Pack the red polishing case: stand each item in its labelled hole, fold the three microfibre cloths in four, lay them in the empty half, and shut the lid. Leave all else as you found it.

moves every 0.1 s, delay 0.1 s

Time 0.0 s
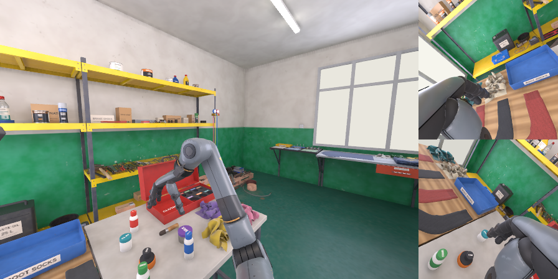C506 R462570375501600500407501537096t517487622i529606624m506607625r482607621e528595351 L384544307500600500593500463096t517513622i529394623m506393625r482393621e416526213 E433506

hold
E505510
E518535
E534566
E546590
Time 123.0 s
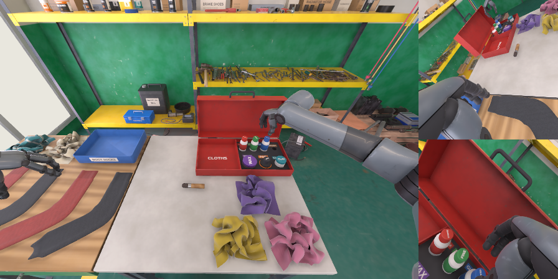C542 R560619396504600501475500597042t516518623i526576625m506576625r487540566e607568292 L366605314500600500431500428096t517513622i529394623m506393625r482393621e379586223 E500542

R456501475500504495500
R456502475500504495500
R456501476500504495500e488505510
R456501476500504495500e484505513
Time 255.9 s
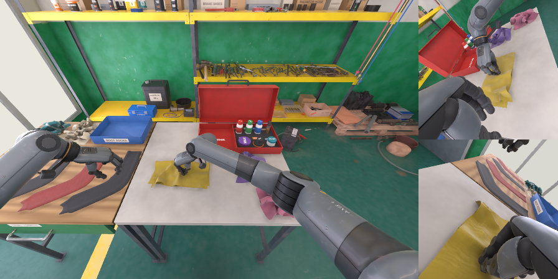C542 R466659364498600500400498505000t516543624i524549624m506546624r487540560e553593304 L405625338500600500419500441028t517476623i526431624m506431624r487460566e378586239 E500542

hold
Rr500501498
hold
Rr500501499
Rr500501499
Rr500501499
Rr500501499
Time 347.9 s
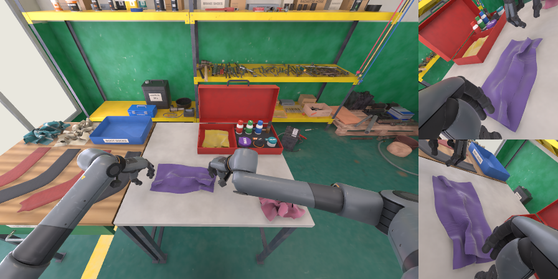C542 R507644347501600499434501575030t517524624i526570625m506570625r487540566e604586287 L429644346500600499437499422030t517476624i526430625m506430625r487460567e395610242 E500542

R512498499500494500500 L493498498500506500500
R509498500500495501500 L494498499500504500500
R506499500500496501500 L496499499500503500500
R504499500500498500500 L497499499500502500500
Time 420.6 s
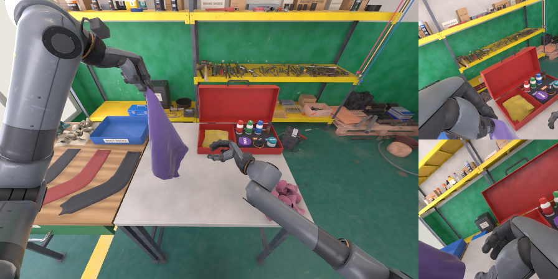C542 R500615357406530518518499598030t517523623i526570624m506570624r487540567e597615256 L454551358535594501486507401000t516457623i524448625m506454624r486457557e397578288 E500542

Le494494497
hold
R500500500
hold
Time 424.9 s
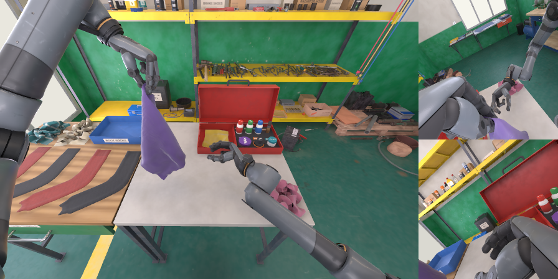C542 R500615357406529519520499598030t517523623i526570624m506570624r487540567e596616255 L454551358506598480401504490000t516456623i524448625m506453624r486457557e401550297 E500542

hold
hold
hold
hold
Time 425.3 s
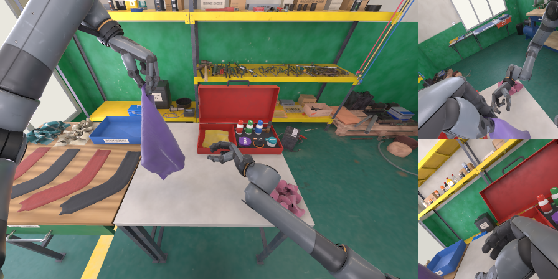C542 R500615357406529519520499598030t517523623i526570624m506570624r487540567e596616255 L454551358506598480401504490000t516456623i524448625m506453624r486457557e401551297 E500542

hold
hold
hold
hold
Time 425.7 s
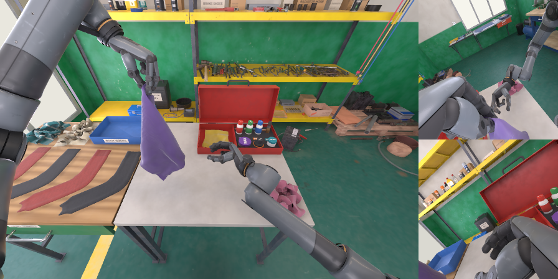C542 R500615357406529519520499598030t517523623i526570624m506570624r487540567e596616255 L454551358506598480401504490000t516456623i524448625m506453624r486457557e401551297 E500542

hold
hold
hold
hold
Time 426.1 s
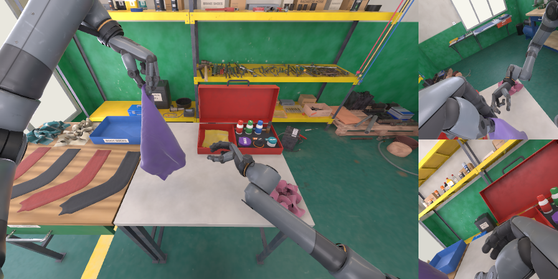C542 R500615357406529519520499598030t517523623i526570624m506570624r487540567e596616255 L454551358506598480401504490000t516456623i524448625m506453624r486457557e401551297 E500542

hold
hold
hold
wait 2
L500500500501499501500
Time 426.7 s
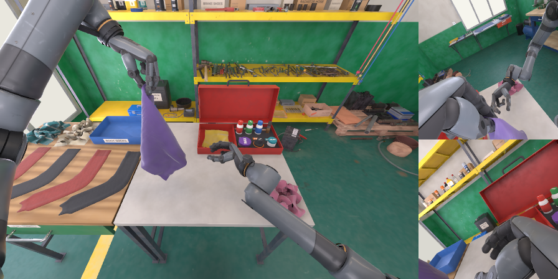C542 R500615357406529519520499598030t517523623i526570624m506570624r487540567e596616255 L454551358506598480401504490000t516456623i524448625m506453624r486457557e401551297 E500542

L500500500501496501500
L500500499500494501500
L500500500501493501500
L500500500501491501500
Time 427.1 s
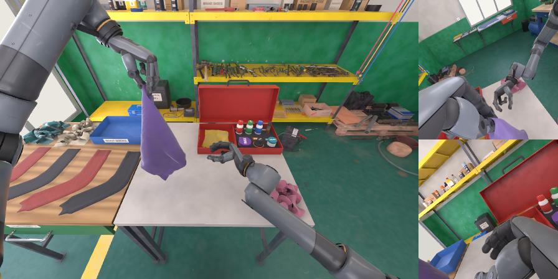C542 R500615357406529519520499598030t517523623i526570624m506570624r487540567e596616255 L454551358506598482402502480000t516456623i524448625m506453624r486457557e399551295 E500542

L500501500501489501500
L500501500502487501500
L500500500502486502500
L500501500502485502500
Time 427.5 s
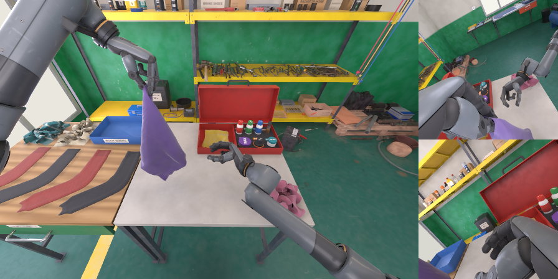C542 R500615357406529519519499598030t517523623i526570624m506570624r487540567e596616255 L454551359507599485408500460000t516456623i524448625m506453624r486457557e395551291 E500542

L500501500502485502500
L500501500502485502500
L500501501502485502500
L500501501501485502500
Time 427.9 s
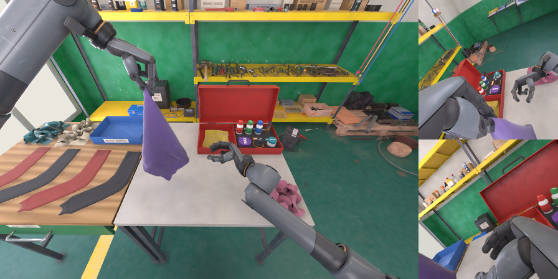C542 R500615357406529519519499598030t517523623i526570624m506570624r487540567e596616255 L454552359507599489418499443000t516456623i524448625m506453624r486457557e391551287 E500542

L500501500501484502500
L501501500502484502500
L501501500502485502500
L500501500502485502500e495493493
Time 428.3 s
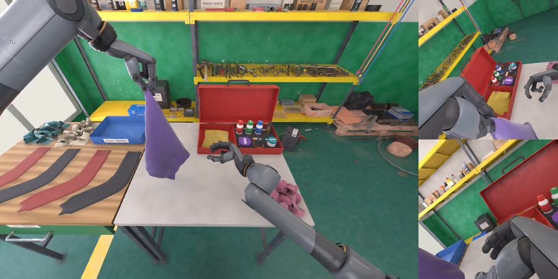C542 R500615357406529519519499598030t517523623i526570624m506570624r487540567e596616255 L454552359506600493434498425000t516456623i524448626m506454624r486457557e388550284 E500542

L500501500502485502500
L500501500502485502500
L500501501502484502500
L500500501502484502500
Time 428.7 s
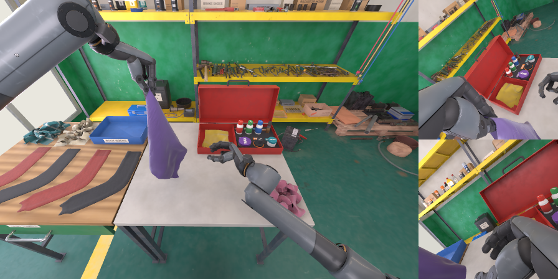C542 R500615357406529519520499598030t517523623i526570624m506570624r487540567e596616255 L454553360504600497457499410000t516456623i524447626m506454624r486457557e387547281 E500542

L501500500502485502500
L501501500502485502500
L500501501501485502500
L500501501501485502500
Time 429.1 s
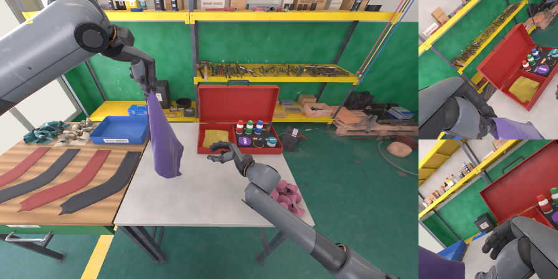C542 R500615357406529519520499598030t517523623i526570624m506570624r487540567e596616255 L454553360501600499476500403000t517456623i524447626m506454624r486457557e387546282 E500542

L500501501501484502500
L500501501501484501500
L500501501500485500500
L500501500500485500500
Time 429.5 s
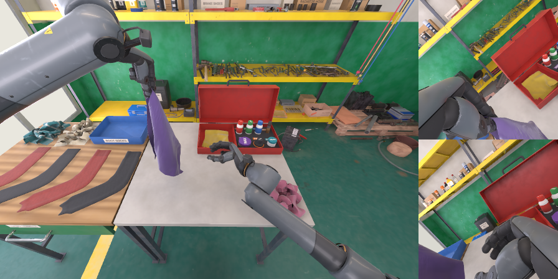C542 R500615357406529519520499598030t517523623i526570624m506570624r487540567e596616255 L454554361500600500502500400000t517456623i524447626m506455624r486457557e389545284 E500542

L500501500500484500500
L500500501500484500500
L501501501500484500500
L501501501500485500500e508496508
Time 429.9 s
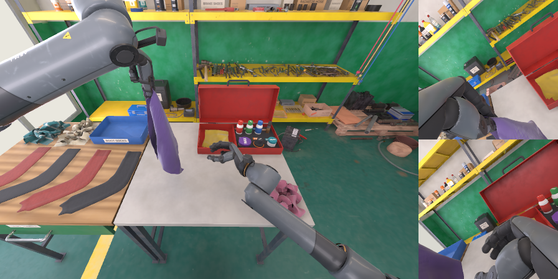C542 R500615357406529519520499598030t517523623i526570624m506570624r487540567e596616255 L454554361500600500524500403000t517456623i524447626m506455624r486457557e392544287 E500542

L500501501500485501500
L500501501500484501500e508489506
L500500501501484500500e506486503
L500500501501485500500e507485503
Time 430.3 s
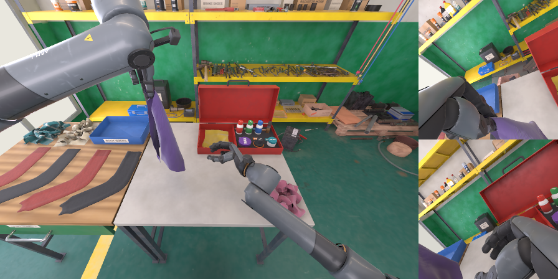C542 R500615357406529519520499598030t517523623i526570624m506570624r487540567e596616255 L454554362500600501546501411000t517456623i524447626m506455624r486457557e395540290 E500542

L500501501500485500500e507486503
L500501501500484500500e509486504
L500501501500484500500e509487504
L500501501500485500500e509485503
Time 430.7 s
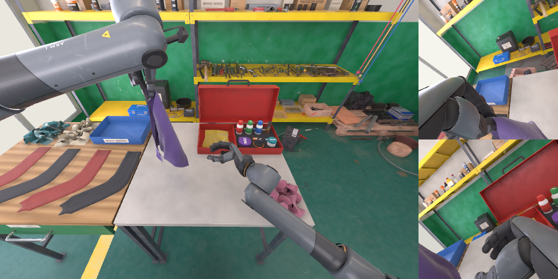C542 R500615357406529519520499598030t517523623i526570624m506570624r487540567e596616255 L454555362499600500566501425000t517456623i524446626m506456623r486457557e399534292 E500542

L500500500500485500500e510485503
L500500500500484500500e511486503
L500501501500485500500e511487503
L500501501500486500500e510487502
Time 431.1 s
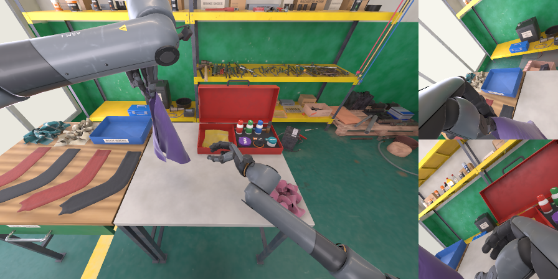C542 R500615357406529519520499598030t517523623i526570624m506570624r487540567e596616255 L454555363499600500583501444000t517456623i524446626m506456623r486457557e403528293 E500542

L500501501500488500500e509487501
L500500500500490500500e508487500
L500500500500492500500
L500500500500494500500e505493500
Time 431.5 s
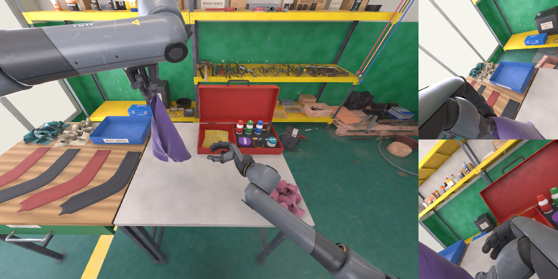C542 R500615357406529519520499598030t517523623i526570624m506570624r487540567e596616255 L454556363499600500590501456000t517456623i524446626m506456623r486457557e407523294 E500542

L500500501500496500500
L500500500500497500500e503493498
hold
hold
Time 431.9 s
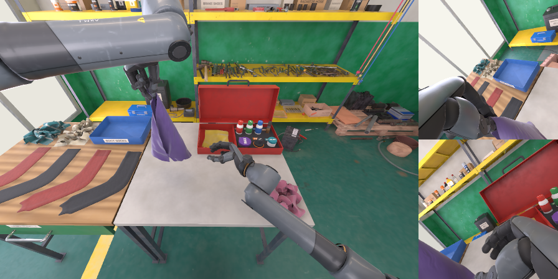C542 R500615357406529519520499598030t517523623i526570624m506570624r487540567e596616255 L454556363499600500592501460000t517456623i524446626m506456623r486457557e408520293 E500542

hold
hold
hold
hold
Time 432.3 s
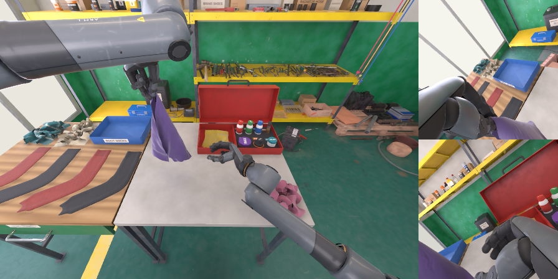C542 R500615357406529519520499598030t517523623i526570624m506570624r487540567e596616255 L454556363499600500592501460000t517456623i524446626m506456623r486457557e408520293 E500542

hold
hold
hold
hold
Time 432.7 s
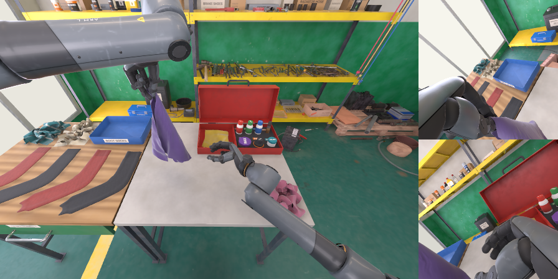C542 R500615357406529519520499598030t517523623i526570624m506570624r487540567e596616255 L454556363499600500592501460000t517456623i524446626m506456623r486457557e408520293 E500542

hold
hold
hold
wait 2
Re504496503
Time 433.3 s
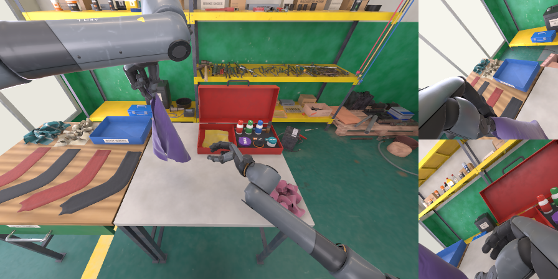C542 R500615357406529519520499598030t517523623i526570624m506570624r487540567e596616255 L454556363499600500592501460000t517456623i524446626m506456623r486457557e408520293 E500542

Re511490508
R500499500e515485511
Re515484512
Re514484512
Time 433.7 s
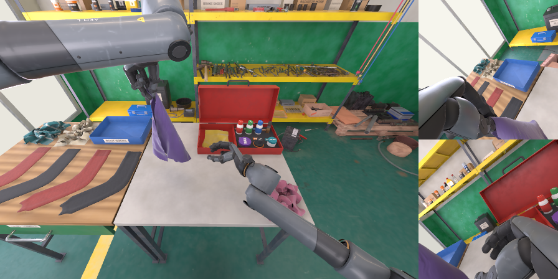C542 R500615357406529519520499598030t517523623i526570624m506570624r487540567e601611259 L454556363499600500592501460000t517456623i524446626m506456623r486457557e408520293 E500542

Re513484512
Re512483512
R500500500500500501500t500499500i500501500m500501500e511483512
R500500499e506490507
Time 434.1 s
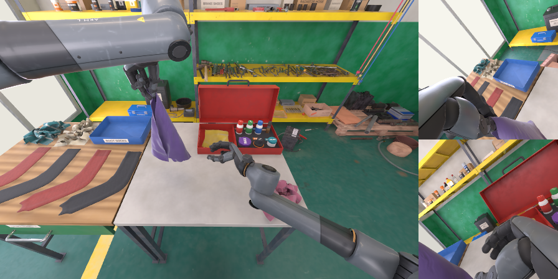C542 R500615357406529519520499598031t517523623i526570624m506570624r487540567e606603265 L454556363499600500592501460000t517456623i524446626m506456623r486457557e408520293 E500542

R499500497500501501500
R495501493501502501500
R492502489501504502500
R490503486501506503500
